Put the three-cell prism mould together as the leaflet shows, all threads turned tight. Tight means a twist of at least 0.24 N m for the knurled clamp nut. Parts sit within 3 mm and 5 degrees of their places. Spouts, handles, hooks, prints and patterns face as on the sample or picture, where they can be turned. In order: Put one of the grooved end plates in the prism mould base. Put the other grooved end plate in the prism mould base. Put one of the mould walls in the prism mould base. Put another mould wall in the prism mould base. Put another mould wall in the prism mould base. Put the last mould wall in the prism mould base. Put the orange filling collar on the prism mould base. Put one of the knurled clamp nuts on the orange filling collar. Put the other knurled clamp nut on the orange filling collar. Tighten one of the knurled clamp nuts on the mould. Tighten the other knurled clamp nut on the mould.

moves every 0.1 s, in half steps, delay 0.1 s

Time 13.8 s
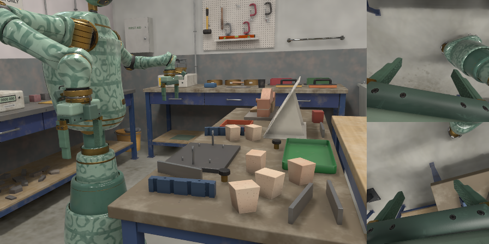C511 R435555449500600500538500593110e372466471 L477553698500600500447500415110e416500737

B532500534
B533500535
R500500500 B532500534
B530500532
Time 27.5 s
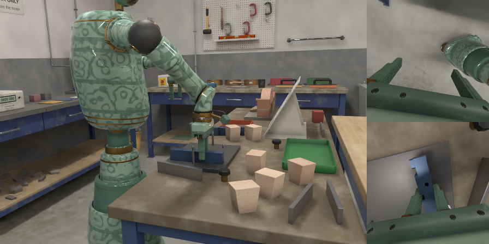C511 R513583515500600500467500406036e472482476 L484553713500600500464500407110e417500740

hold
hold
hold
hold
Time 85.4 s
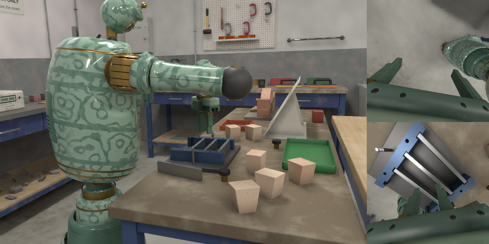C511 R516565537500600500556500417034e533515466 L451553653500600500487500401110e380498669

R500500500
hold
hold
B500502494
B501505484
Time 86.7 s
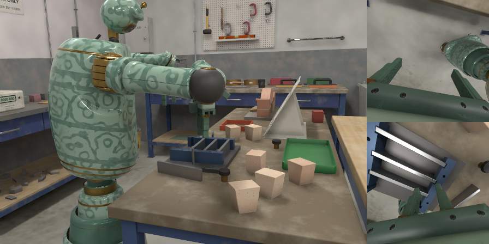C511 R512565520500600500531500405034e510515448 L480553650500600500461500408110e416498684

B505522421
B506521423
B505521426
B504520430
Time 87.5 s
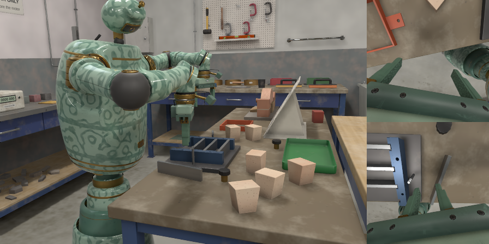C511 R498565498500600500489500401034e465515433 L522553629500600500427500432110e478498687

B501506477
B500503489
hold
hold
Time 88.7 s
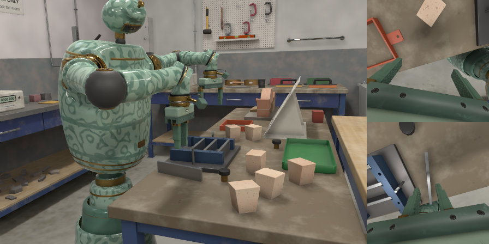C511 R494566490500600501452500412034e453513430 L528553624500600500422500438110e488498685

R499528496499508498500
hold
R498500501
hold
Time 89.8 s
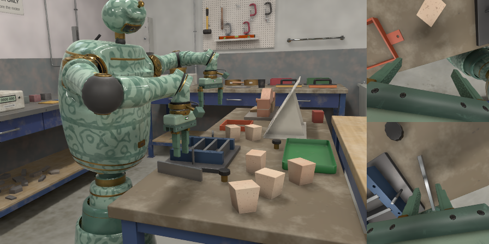C511 R495571489501600500444500417034e452516430 L528553624500600500422500438110e488498685

hold
R500522503501498502500
R501544504
R501550502
R500548500
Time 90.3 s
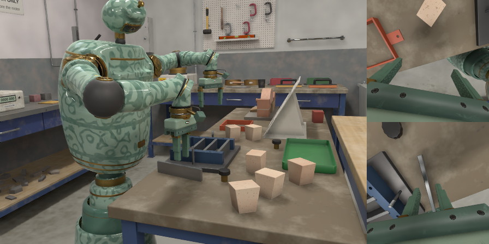C511 R495576490500600501445500417034e452519431 L528553624500600500422500438110e488498685

R498544501
R500538500
R500522500
hold
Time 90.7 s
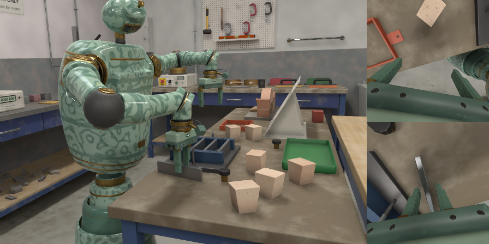C511 R495586490500600501445500417034e451525432 L528553624500600500422500438110e488498685

hold
R500500500500500500466
R500500500
hold
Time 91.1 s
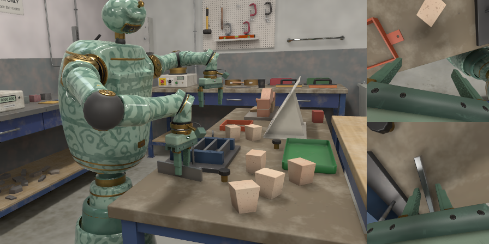C511 R495587490500600501445500417026e451526432 L528553624500600500422500438110e488498685

hold
hold
hold
R500472500
R500442500
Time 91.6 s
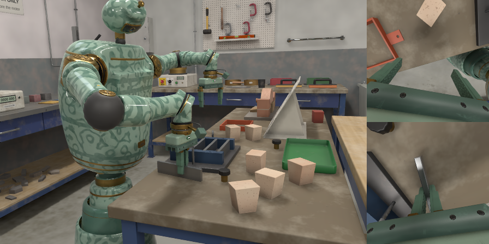C511 R495586490499600501445500417010e451526432 L528553624500600500422500438110e488498685

R500412503
R499398506500496500500
R501404524500478500500
R503424546500460500500
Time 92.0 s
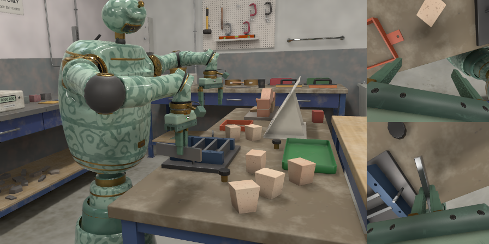C511 R495568491500600501447501415010e453516430 L528553624500600500422500438110e488498685

R503456563500446500500
R505482569500438500500
R505496572500436500500
R503498573501436502500
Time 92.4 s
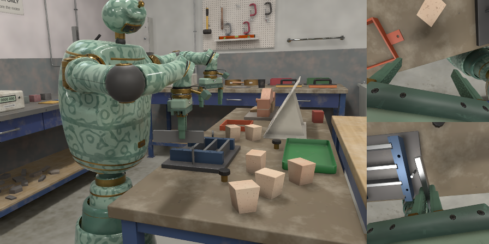C511 R496561504500600500486500401010e464511437 L528553624500600500422500438110e488498685

R502496572501438502500
R502496572500438500500e550522555
R504496570502438499500e548524562
R505498572500438500500
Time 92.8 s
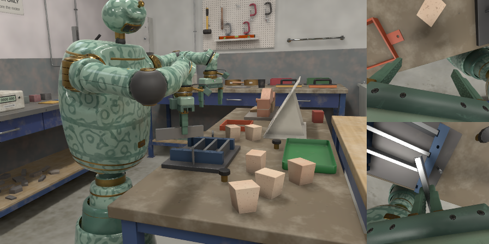C511 R496561519500600500533500406010e476514448 L528553624500600500422500438110e488498685

R504496570500438500500
R502496572500436500500
R502496572501436502500
R503498569501438502500
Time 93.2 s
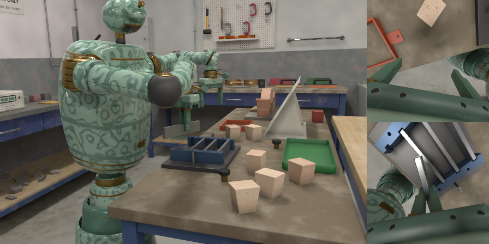C511 R497561535500600499573500431010e485518463 L528553624500600500422500438110e488498685

R502510564502444499500
R502522554502452499500
R500534533500470500500e498552537
R500540513500488500500e491550517
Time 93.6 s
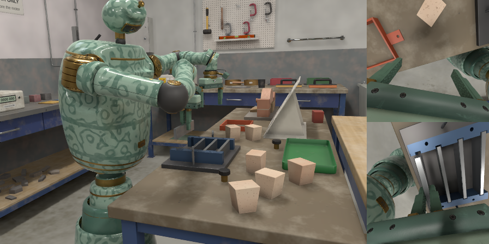C511 R498565548500600500593500464010e489525476 L528553624500600500422500438110e488498685

R498526501
R499508498
hold
hold
hold
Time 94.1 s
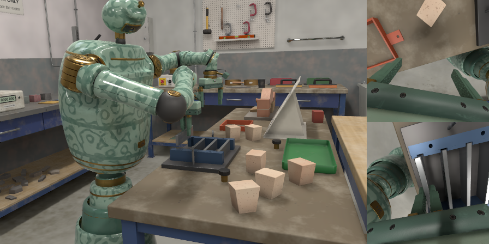C511 R498570549500600500594500466010e488532478 L528553624500600500422500438110e488498685

R500500500
R498504501
R498506501
R498508501
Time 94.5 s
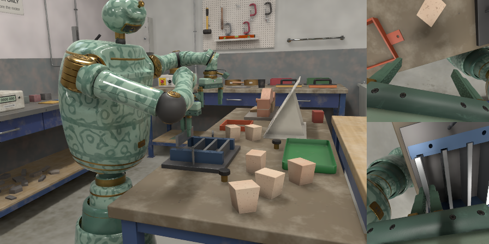C511 R498571549500600500594500466010e488533478 L528553624500600500422500438110e488498685

R500508500
R499506498
R499506498
R498508501
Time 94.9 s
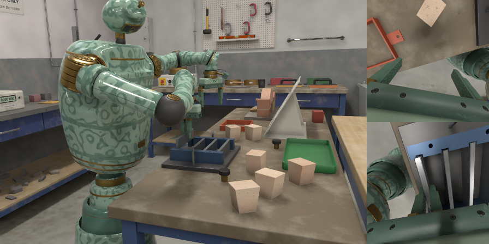C511 R498573549500600500594500466010e487535478 L528553624500600500422500438110e488498685

R498508501
R497506500
R499506498
R500506500
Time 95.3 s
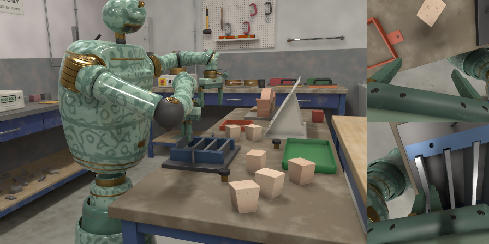C511 R498576549500600500594500466010e486537479 L528553624500600500422500438110e488498685

R500506500
R497506500
R497508500
R498508501
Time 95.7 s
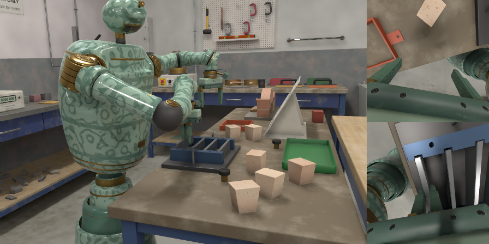C511 R498578549500600500594500466010e485539479 L528553624500600500422500438110e488498685

R500506500
R500506500
R499506498
R497506500
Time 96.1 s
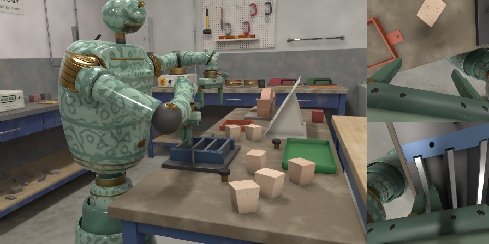C511 R498580549500600500594500466010e484541479 L528553624500600500422500438110e488498685

R497506500
R500508500
R500508500
R497506500
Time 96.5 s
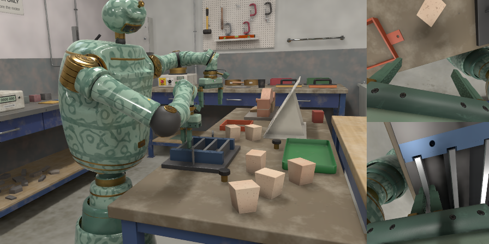C511 R498582549500600500594500466010e483543479 L528553624500600500422500438110e488498685

R500496500
hold
hold
R497496500
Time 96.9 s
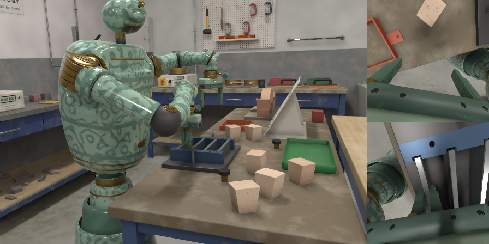C511 R498582549500600500594500466010e483542479 L528553624500600500422500438110e488498685

hold
hold
R500500500500500500514
hold
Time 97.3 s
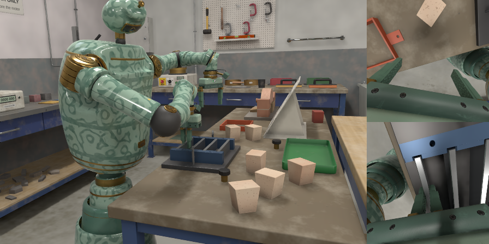C511 R498582549500600500594500466010e483542479 L528553624500600500422500438110e488498685

hold
hold
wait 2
R497472500 L513502510500484500460
R498442497500504500500 L527506519500468500460
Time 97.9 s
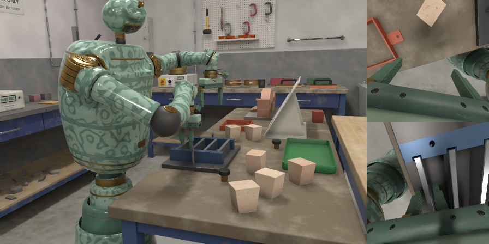C511 R498582549500600500594500466024e483543479 L528553624500600500422500438110e488498685

R496420488500514500500 L542508528500454500460
R492418476500528500500 L550510535500444500460
R487440460500546500500 L552510538500438500500
R482470451498558501500e493452448 L554510537502438499500
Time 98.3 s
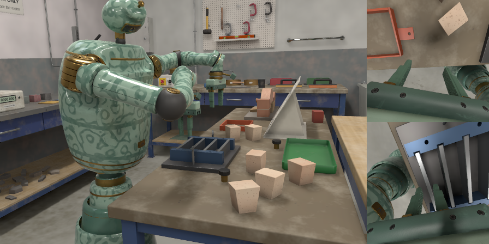C511 R497568546501600500590499457024e488528475 L536555630499600500445499416070e489497684

R480488445498564501500e483470445 L554510537502438499500
R482492443500564500500 L555512538502438499500
R479492443500564500500 L555510538502438499500
R479492443500564500500 L554510537500438500500
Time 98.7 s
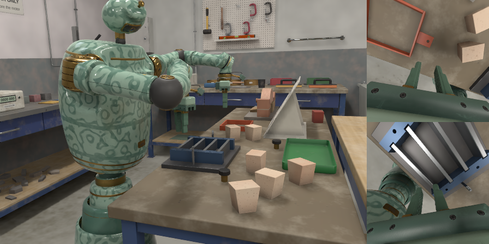C511 R494564535501600500562500422024e485519463 L548558638499600500489500401030e492495682

R480492445500564500500 L555510538499438498500
R480494445498564501500 L555510538500438497500
R480492445498564501500 L555510538502438499500
R480492445500564500500e457478447 L555510538502438499500
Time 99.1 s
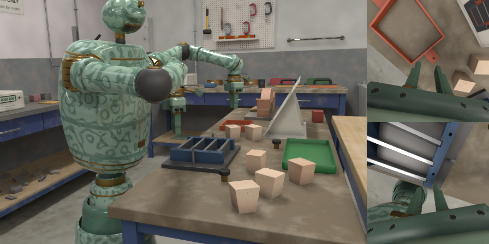C511 R489562523500600500519500402024e478512451 L560560646500600500534500406030e497487678

R479492443500564500500e451482447 L555510538502440499500
R480492445500564500500 L553510540502438499500
R480492445498564501500 L552510538500438497500
R480492445498564501500 L552512538499440498500
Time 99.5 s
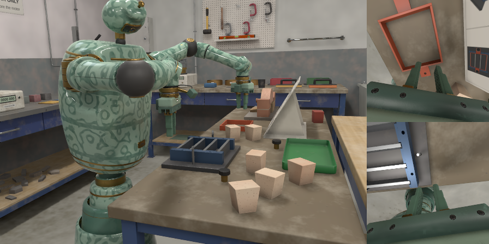C511 R485561509501600500466501406024e465506437 L573563655499600500576501435030e508483668

R480492445500564500500 L547524535500448500500
R480494445500564500500 L538536526502458499500
R480494445500562500500 L521544514502474499500
R478492446500562500500 L506542508
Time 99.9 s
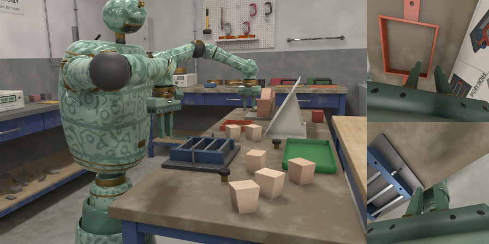C511 R481559499500600500430500428024e454503431 L582568660499600500593501464030e515486662

R478492446500564503500 L500526503500498497500
R480492445500564503500
R480492445498564501500
R480492447499562498500
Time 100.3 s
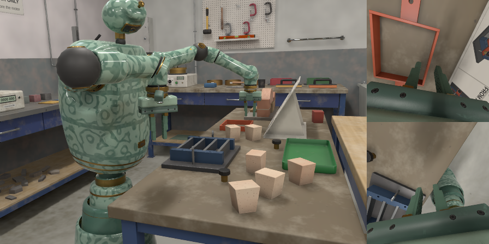C511 R477558487500600501405500468024e439501424 L583575661500600500595500468030e517489661

R480494447500562500500
R480494445500564500500
R482492443498564501500
R480492445498564501500
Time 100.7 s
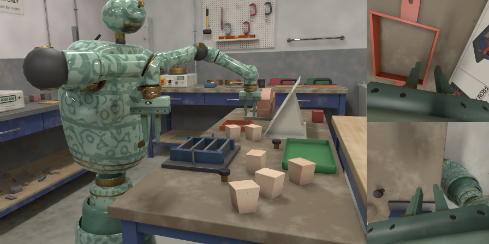C511 R473557475501600501401500515024e423501421 L583574661500600500595500468030e517489661

R480494445500562500500
R480494445500562500500
R480494445498564501500
R480492445498564501500
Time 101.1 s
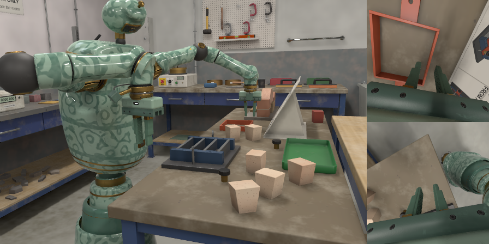C511 R469555463501600501419500559024e408503421 L583574661500600500595500468030e517489661

R481492446500564500500
R481494449500560500500
R484496457498550501500
R488496469498536501500
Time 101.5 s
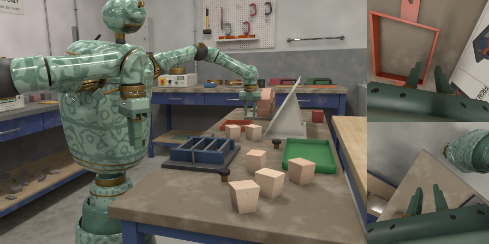C511 R465554451501600501455500589024e397506423 L583574661500600500595500468030e517489661

R494498482498520501500
hold
R500498500500500500500
R498498501
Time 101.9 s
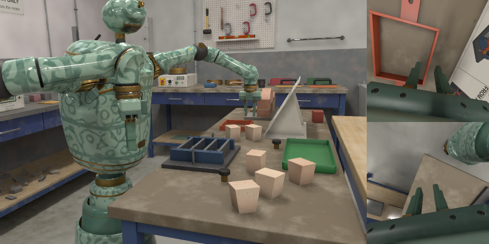C511 R464553446500600500471500596024e395507424 L583574661500600500595500468030e517489661

L500504500
L502520496
R500500500 L505540491498502501500
L505548494
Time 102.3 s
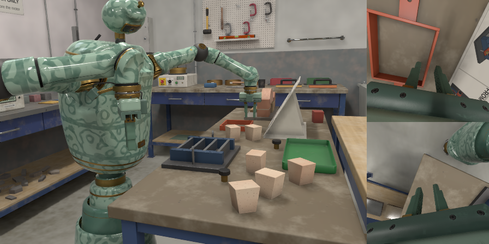C511 R463553447500600500471500596024e394507424 L583577661500600500595500468030e517490661

L503548498
L500542500
L500536500
L500522500
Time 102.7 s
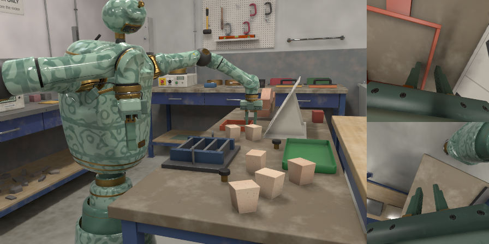C511 R464553447500600500471500596024e394507424 L584587660499600500594501467030e521496658

hold
hold
L497498500501500502470
hold
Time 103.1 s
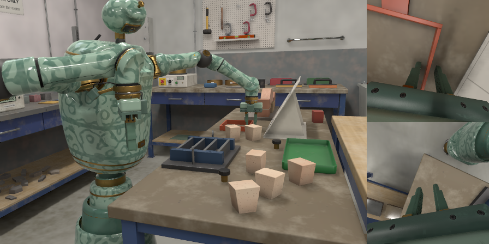C511 R464553447500600500471500596024e394507424 L584589660499600500594500467030e521498657

hold
hold
L500500500500500500500
hold
hold
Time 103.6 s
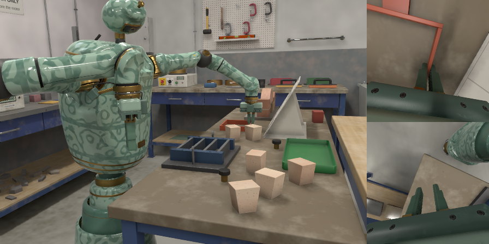C511 R463553447500600500471500596024e394507424 L584589660499600500594500467006e521498657

hold
Le495512509
Le489518516
Le493518513
hold
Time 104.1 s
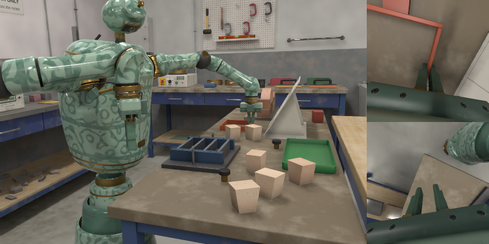C511 R463553447500600500471500596024e394506424 L584589660500600500594501467006e520500659

hold
hold
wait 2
Le507488487
Le513476475
